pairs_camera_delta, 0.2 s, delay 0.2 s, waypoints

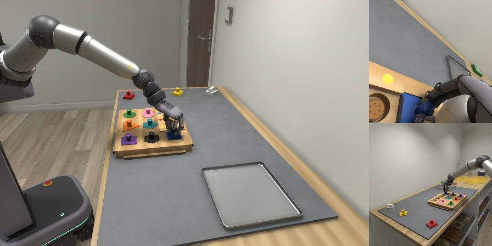R -39 27 761, -2 88 47, 93 19 -32, 10, tips 13 28 104, 20 52 105, 6 50 105, -9 35 50. Base. Camera 1250, 3 -88 -48

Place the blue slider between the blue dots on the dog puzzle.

position x=-12 y=-29 z=+53 rotation rx=+0.0 ry=-0.1 rz=+0.1 grip=-10 thumb thumb_x=+1 thumb_y=+4 thumb_z=-1 index index_x=+0 index_y=-3 index_z=-1 middle middle_x=+0 middle_y=-1 middle_z=+0 ring ring_x=+0 ring_y=-1 ring_z=+1 | base forward=+0 left=+0 turn_left=+0.0
